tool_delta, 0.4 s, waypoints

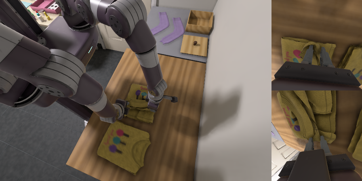R -106 679 274, 17 85 50, -27 53 -81, 26. L 56 668 257, 0 100 -1, -37 -1 -93, 27. Base. Camera 728, -6 87 48, 100 7 0

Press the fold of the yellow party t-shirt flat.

R499494472 L500497467500500500500 B500500500
